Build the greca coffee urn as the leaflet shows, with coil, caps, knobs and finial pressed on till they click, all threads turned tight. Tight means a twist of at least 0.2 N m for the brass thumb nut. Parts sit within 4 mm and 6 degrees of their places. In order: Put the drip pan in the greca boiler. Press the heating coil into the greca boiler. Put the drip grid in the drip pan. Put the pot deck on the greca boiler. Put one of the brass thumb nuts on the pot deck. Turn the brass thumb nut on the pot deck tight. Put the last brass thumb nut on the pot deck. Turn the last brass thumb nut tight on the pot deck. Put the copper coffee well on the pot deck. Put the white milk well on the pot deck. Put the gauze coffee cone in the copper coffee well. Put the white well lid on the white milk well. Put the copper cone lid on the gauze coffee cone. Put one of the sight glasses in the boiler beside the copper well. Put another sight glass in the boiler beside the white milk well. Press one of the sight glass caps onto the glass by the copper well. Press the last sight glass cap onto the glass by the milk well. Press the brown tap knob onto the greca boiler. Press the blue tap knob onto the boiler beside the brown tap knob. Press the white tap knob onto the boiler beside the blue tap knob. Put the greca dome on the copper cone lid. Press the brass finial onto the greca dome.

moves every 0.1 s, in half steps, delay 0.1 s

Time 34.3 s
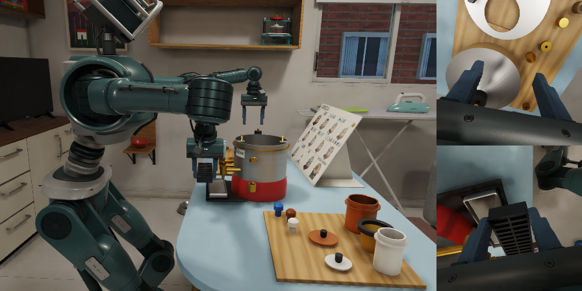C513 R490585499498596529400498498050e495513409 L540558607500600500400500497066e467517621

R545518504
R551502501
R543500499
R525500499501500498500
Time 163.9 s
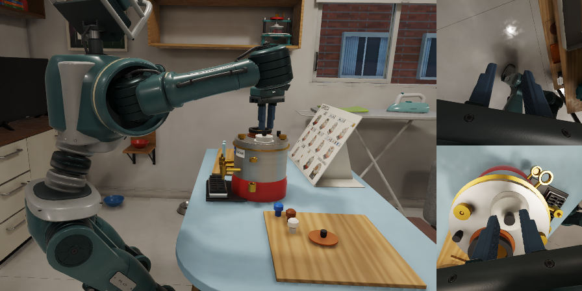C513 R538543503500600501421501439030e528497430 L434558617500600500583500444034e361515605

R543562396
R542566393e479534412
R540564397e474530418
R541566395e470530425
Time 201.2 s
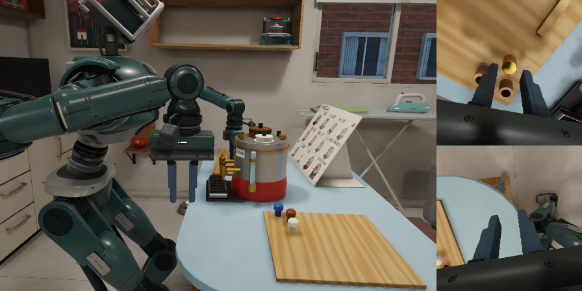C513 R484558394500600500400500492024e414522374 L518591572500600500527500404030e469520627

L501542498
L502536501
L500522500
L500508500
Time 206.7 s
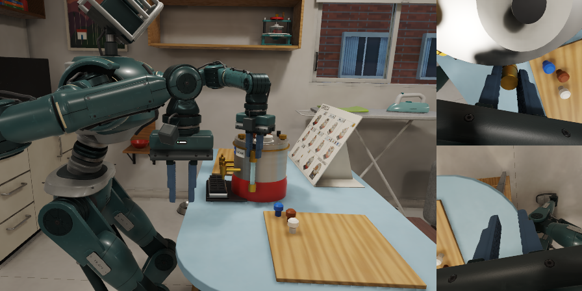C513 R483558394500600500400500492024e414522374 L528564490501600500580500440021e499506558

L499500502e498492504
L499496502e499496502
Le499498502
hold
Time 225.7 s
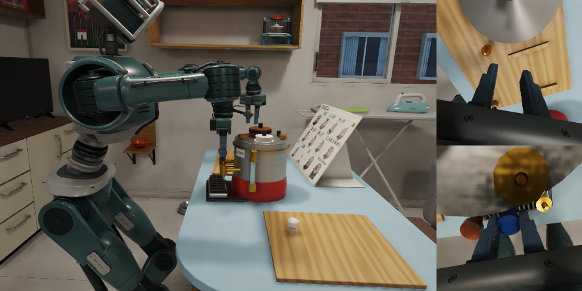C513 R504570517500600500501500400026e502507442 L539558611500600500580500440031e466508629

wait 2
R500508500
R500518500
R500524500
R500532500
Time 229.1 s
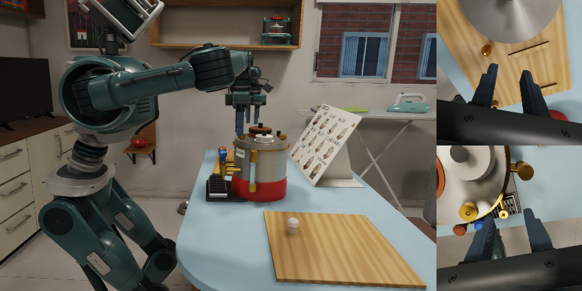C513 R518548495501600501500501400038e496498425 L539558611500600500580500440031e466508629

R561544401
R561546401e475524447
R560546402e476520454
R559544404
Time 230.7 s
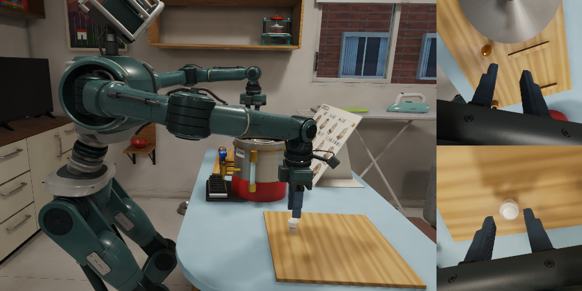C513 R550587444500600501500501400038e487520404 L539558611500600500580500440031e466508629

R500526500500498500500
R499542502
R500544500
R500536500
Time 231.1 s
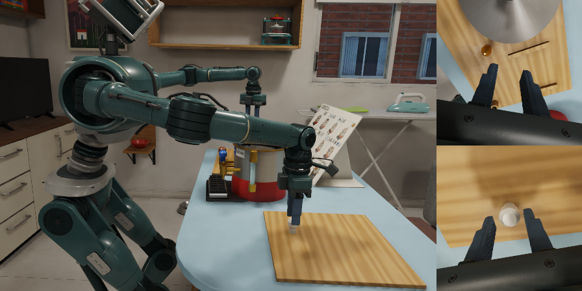C513 R550593444500600501501501400038e487522404 L539558611500600500580500440031e466508629

R500518500
hold
hold
R500500500500500500479
R500500500
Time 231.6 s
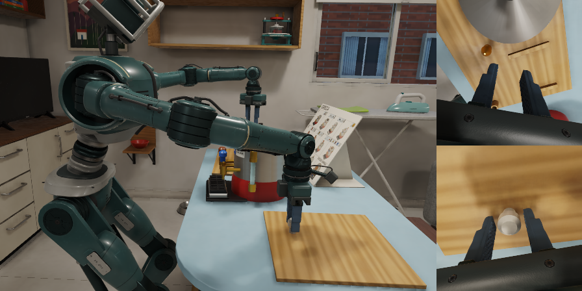C513 R550596444501600501501501400038e487524405 L539558611500600500580500440031e466508629

hold
hold
hold
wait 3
R496474507
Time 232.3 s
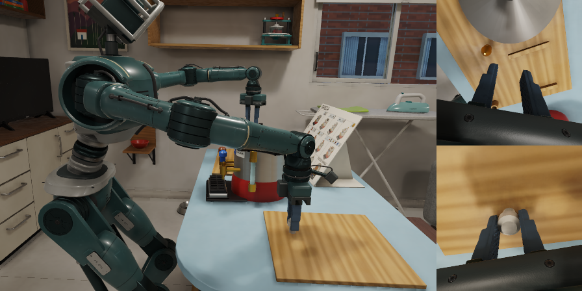C513 R550597444500600501501501400026e487524405 L539558611500600500580500440031e466508629

R491442513
R485412522e495454488
R478396531
R468392547502494501500
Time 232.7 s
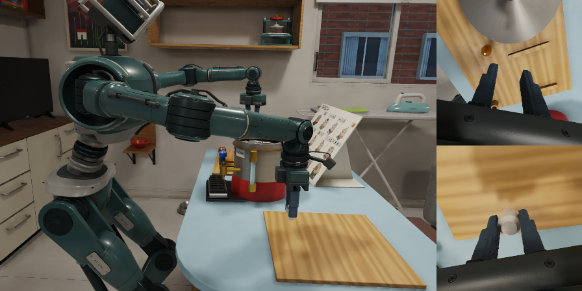C513 R548585447501600501501501400026e487519403 L539558611500600500580500440031e466509629

R457400559502486501500
R447418572499478502500
R441434582499470502500
R437446591499466502500
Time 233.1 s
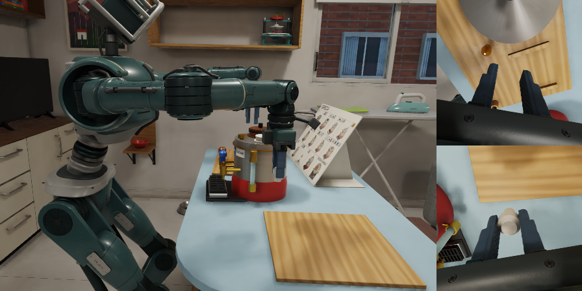C513 R539564459500600502511502401026e486509404 L539558611500600500580500440031e466509629

R432454596500464500500
R430458595500462500500e523472543
R430462595501462503500e523470547
R430470595502460501500
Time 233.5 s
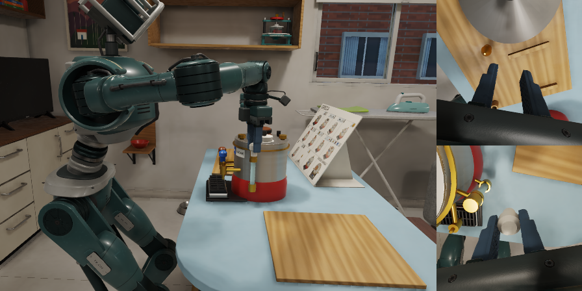C513 R526555476500600501534501406026e491504411 L539558611500600500580500440031e467509629

R430484597502460501500
R439524582500462500500
R453562564500468500500
R471570541502478501500
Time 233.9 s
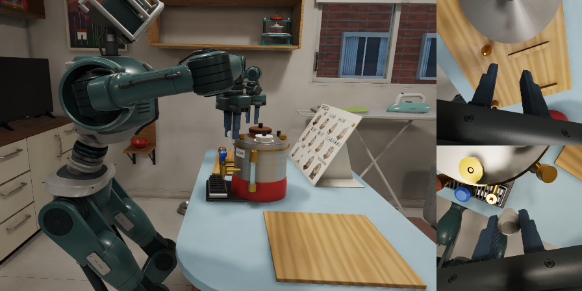C513 R510550497500600501560501420026e496501424 L539558611500600500580500440031e466509629

R485558522502488501500
R495532506500494500500
R499510502
hold
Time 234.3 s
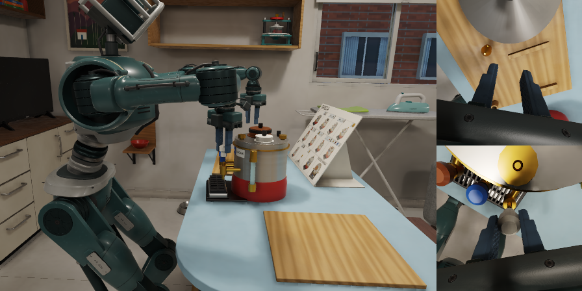C513 R505564504499600501571501430026e499507429 L539558611500600500580500440031e466509629

hold
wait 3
R501500498
hold
hold
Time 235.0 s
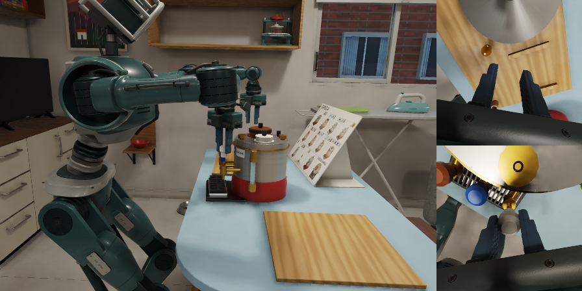C513 R505564504499600501571501430026e499507429 L539558611500600500580500440031e466509629

hold
R500514500
R500524500
R500524500
R500518500
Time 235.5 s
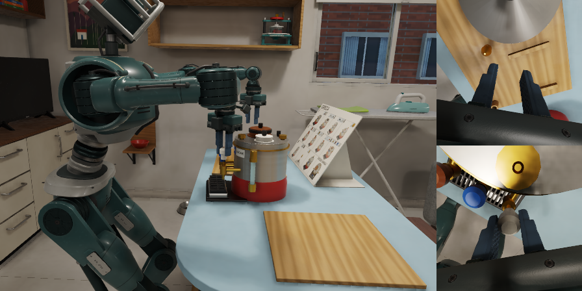C513 R505566504499600500571501430026e499509429 L539558611500600500580500440031e466509629

R500516500
R500514500
R500510500
hold
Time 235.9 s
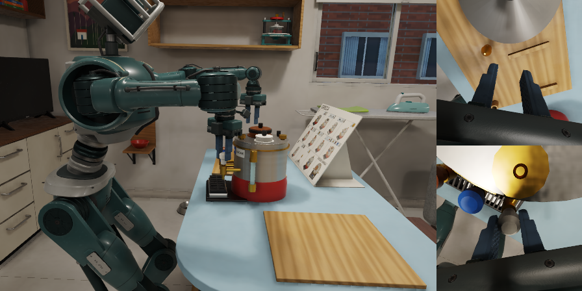C513 R505570504499600501571501430026e499511429 L539558611500600500580500440031e466509629

hold
hold
R500510500
R500520500
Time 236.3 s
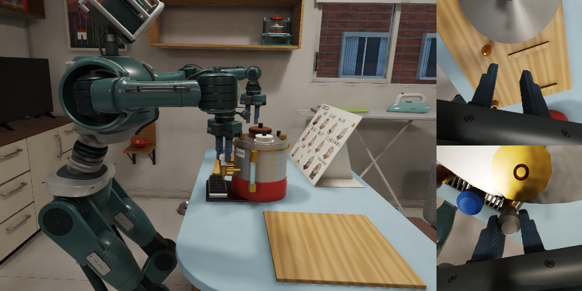C513 R505571504500600501571501430026e499511429 L539558611500600500580500440031e466509629

R500524500
R500534500
hold
hold
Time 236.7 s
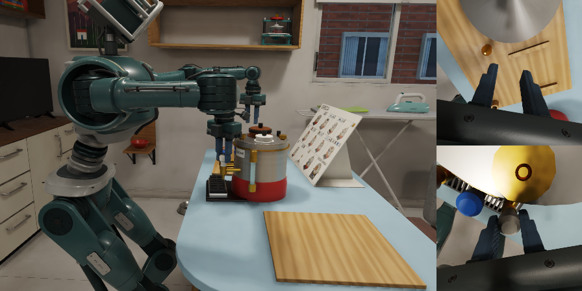C513 R505571504500600501571500430026e499512429 L539558610500600500580500440031e466508629

R500524500
R500514500
R500504500
R500498500
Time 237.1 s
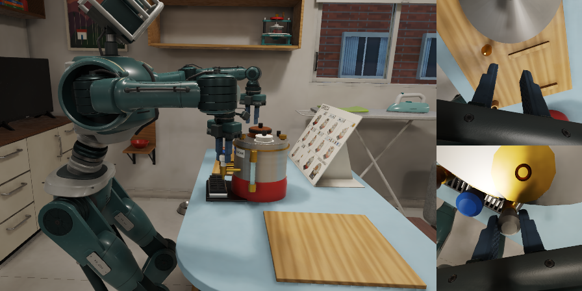C513 R505571504500600501571501430026e499512429 L539558611500600500580500440031e466509629

R500496500
hold
hold
R500500500500500500500
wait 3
R500500500500500500510 L513502527500500500519
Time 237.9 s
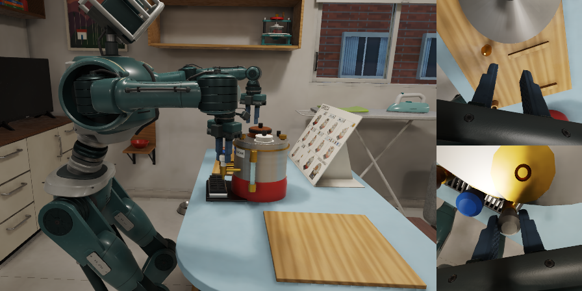C513 R505571504500600501571501430026e499512429 L539558611500600500580500440031e466509629

R500496500500500500508 L527502558
R500474500 L539502584
R501452494500502500500 L545504598
R502452461499512502500 L537518579
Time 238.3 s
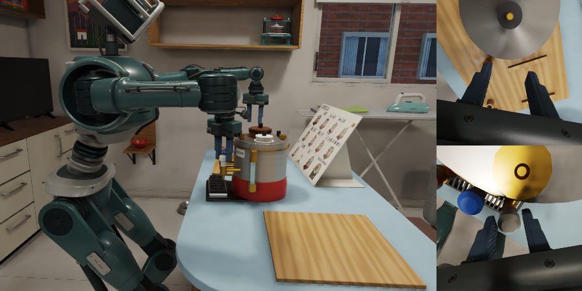C513 R505569504500600501571501430034e499510429 L544559622500600500580500440049e470509626

R500460424499524502500 L522534549
R500476397500532500500 L512526521503500499500
R501488386500536500500 L503510508
R500496384500540500500
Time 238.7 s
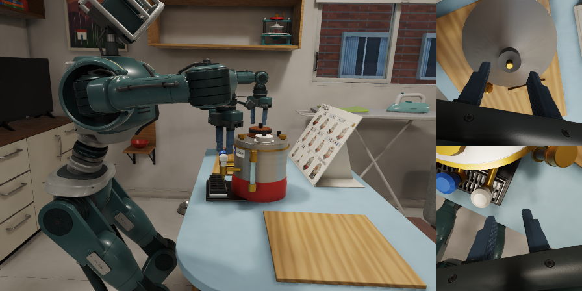C513 R505561493500600501562501422034e493507415 L550563633499600499580500440050e476512621

R500498384500540500500e425502404
R500498384497540501500e420500413
R500496384497540501500
R500496384497540501500
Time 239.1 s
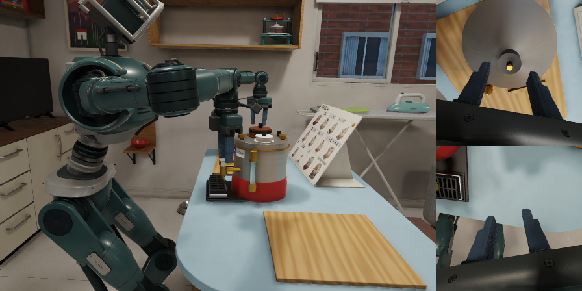C513 R505560464500600501533501406034e477508394 L550564634500600500580500440050e476512621

R501496382499540502500
R501498386500538500500
R499498390498538499500
R499498412497530501500
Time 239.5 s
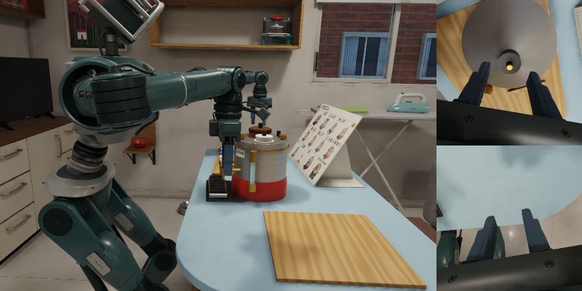C513 R506559439500600501504501400034e458511381 L550564634500600500580500440050e476512621

R500498437497522501500
R501500467
R501500489500504500500
hold
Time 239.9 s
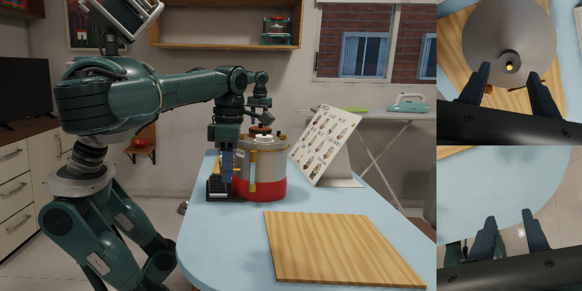C513 R506558425500600500487500401034e448512377 L550563634500600500580500440050e476512621

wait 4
R499500502
hold
hold
hold
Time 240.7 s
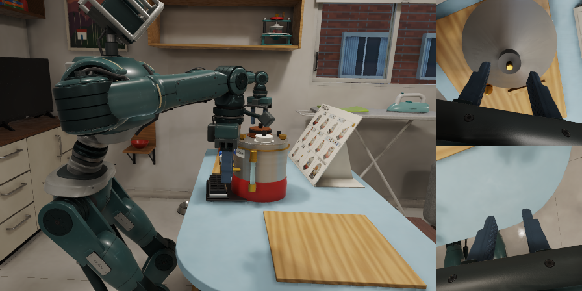C513 R505558425500600500486500401034e448512377 L550563634500600500580500440050e476512621

L500522500
L501546498
L500556500
L502548501e502514501
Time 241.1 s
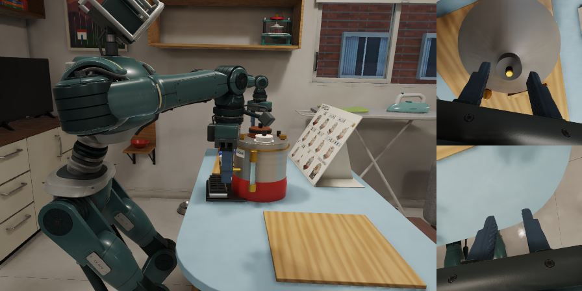C513 R505558425500600500486500401034e448512377 L550570634500600500580500440050e476514621

L500528500
hold
hold
hold
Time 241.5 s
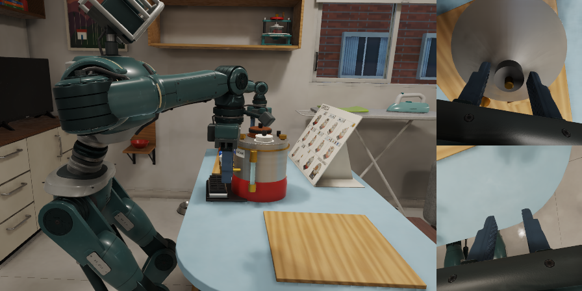C513 R505558425500600500486500401034e448512377 L550575634500600500580500440050e476516621

L500500500500500500476
hold
hold
hold
hold
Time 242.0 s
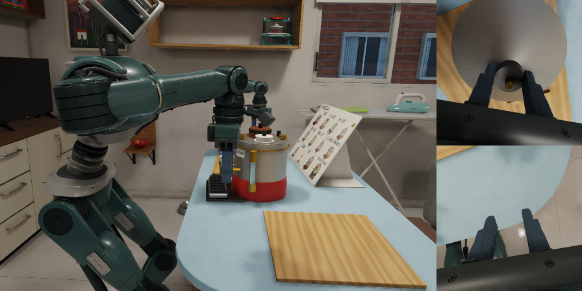C513 R505558425500600500486500401034e448512377 L550575634500600500580500440035e476516621

hold
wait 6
L498474495
L498444486
L497408470
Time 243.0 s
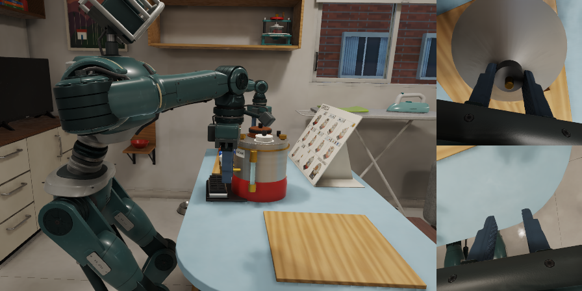C513 R506558425500600500486500401034e448512377 L550572633500600500580501440035e476515622

L496390453
L494392435e494454499
L491406415e497460496
L489422401e500464491
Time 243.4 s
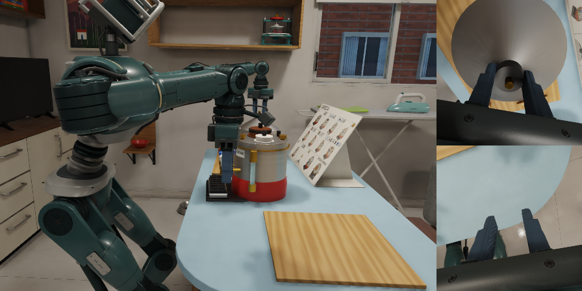C513 R506558425500600500486500401034e448512377 L548550621500600501580501440035e474507622

L489432392e507468486
L488440389e512476481
L487442386e517474475
L487444386e520472468
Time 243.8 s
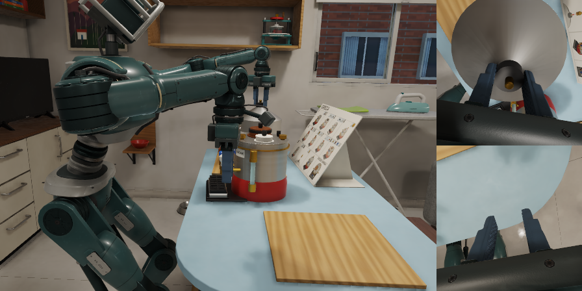C513 R506558425500600500486500401034e448512377 L546536598500600501580501440035e476500620

L487444386e524468461
L489444387e528468452
L487444386e527464446
L486444384e521452439
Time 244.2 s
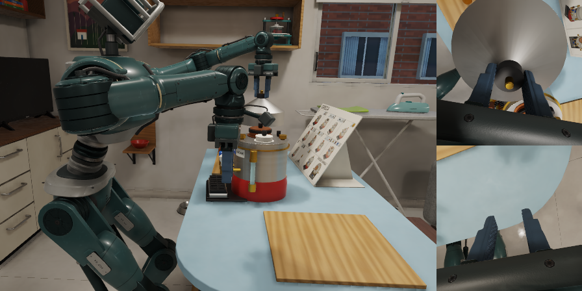C513 R506558425500600500486500401034e448512377 L543524574500600501580501440035e481493611

L487442386e518448433
L487444386e517452426
L486446388e511450419
L486444388e508454412
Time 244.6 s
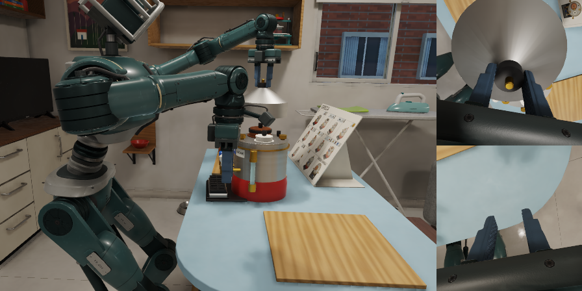C513 R506558425500600500486500401034e448512377 L540513549500600501580501440035e486483596

L488448389e508464408
L488474389e510482413
L488508398e512500430
L492556431e517522470
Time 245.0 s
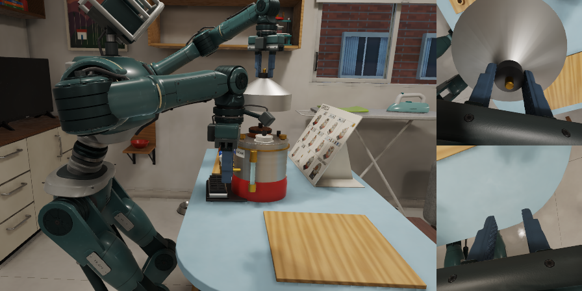C513 R506558425500600500486500401034e448512377 L538505528500600501580501440035e488476577

L495594464e519534507
L498592490e515536523
L500564500e511528519
L500530500e505514507
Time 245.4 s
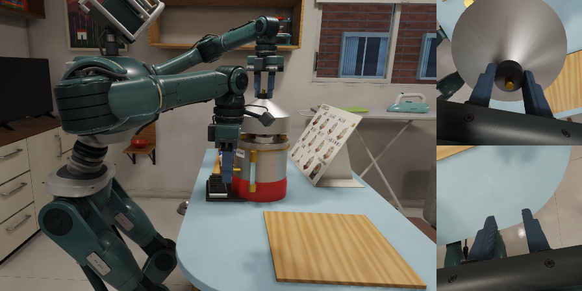C513 R506558425500600500486500401034e448512377 L537523518500600501580500440035e491482575

L500508500e501502503
Le500500500
hold
L499498502
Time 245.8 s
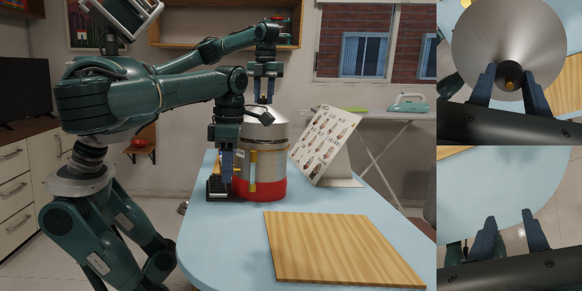C513 R506558425500600500486500401034e448512377 L537525518500600501580501440035e492483576

L499508502
L500518500
L500522500
L500518500
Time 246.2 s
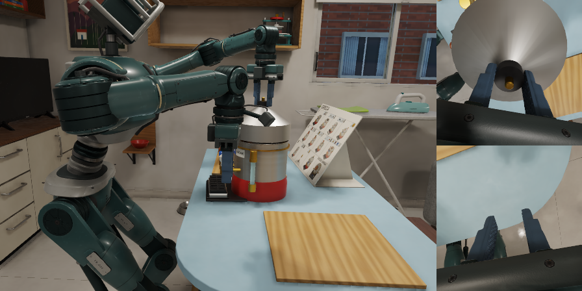C513 R506558425500600500486500401034e448512377 L537528518500600501580500440035e493485577

R500500500 L498514499
L498514499
L500514500
L500512500
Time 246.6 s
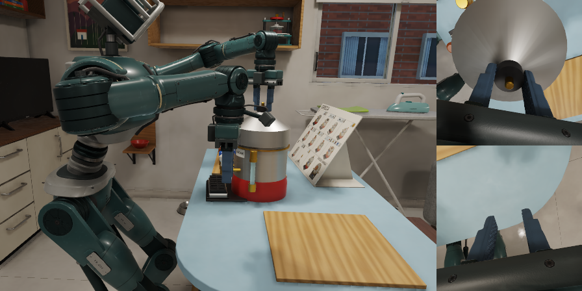C513 R506558425500600500486500401034e448512377 L537532518500600501580501440035e493487577

L500506500
L500502500500500500510e497494501
L500502500500500500509
hold
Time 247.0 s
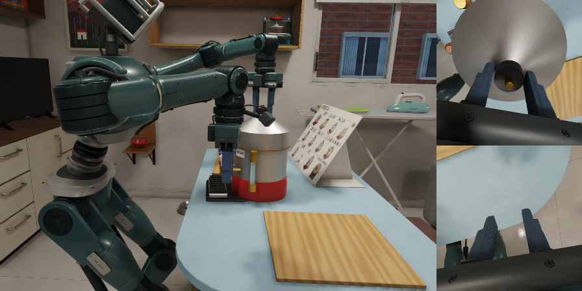C513 R506558425500600500486500401034e448512377 L537533518500600501580500440044e493487578

hold
hold
hold
L499472502
L499442506
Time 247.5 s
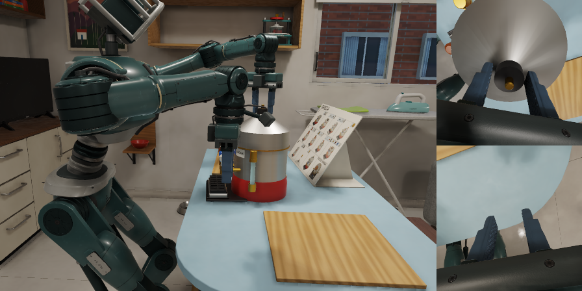C513 R506558425500600500486500401034e448512377 L537533518500600501580501440044e493487578

L496422525
L493426550500500500492
L492474579e477488564
L489534595e477512591
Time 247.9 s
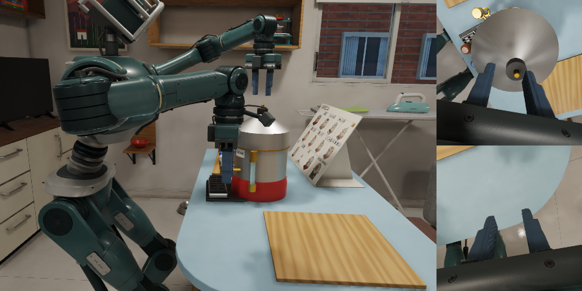C513 R506558425500600501486501401034e448512377 L536518525501600501580500440036e491482580

L488566601e477532600
L486574600e473538596
L487576598e466540590
L487576598e464542582
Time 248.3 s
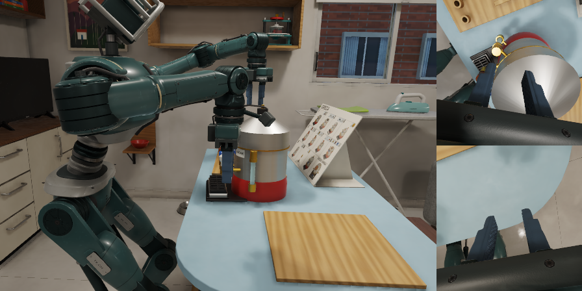C513 R506558425500600501486501401034e448512377 L533532547500600501580500440036e485487600

L488574597e460542576
L487576598e456542570
L487574598e453542564
L487574598e451544558
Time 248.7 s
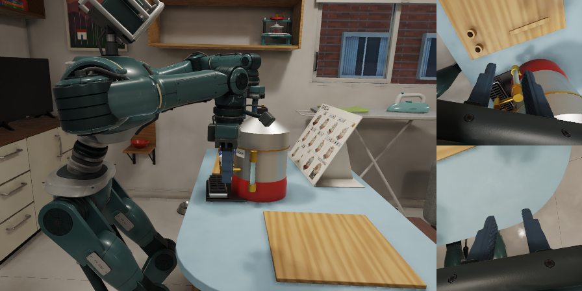C513 R506558425500600501486501401034e448512377 L530549568500600500580500440036e476496617

L488574597e450538551
L489576599e451538545
L489574599e452532539
L488572597
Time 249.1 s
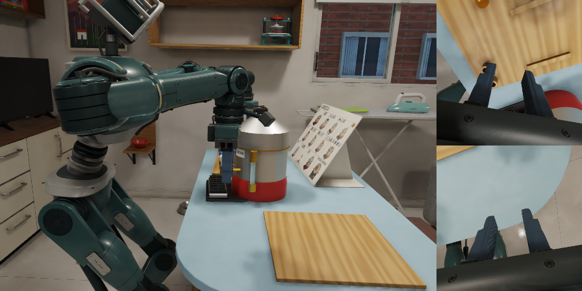C513 R506558425500600501486501401034e448513377 L527563587500600500580500440036e466505629

L485574598
L487572589
L492564565
L497550534
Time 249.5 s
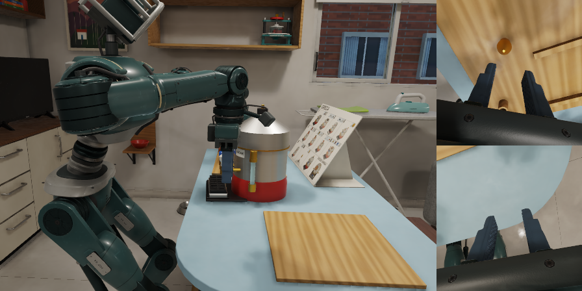C513 R506558425500600500486500401034e448512377 L524581609499600500580500440036e456511635

L498528513
L498508504
hold
hold
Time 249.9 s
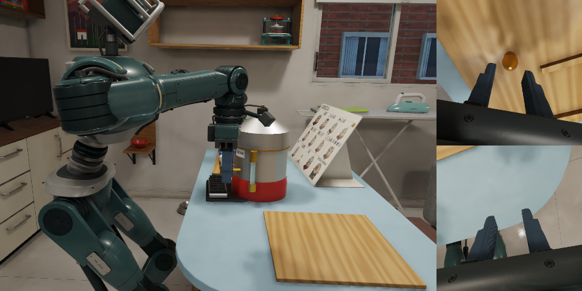C513 R506558425500600500486500401034e448512377 L524586612500600500580500440036e455514636

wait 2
L503516499
L504534497
L501546498
L500548500
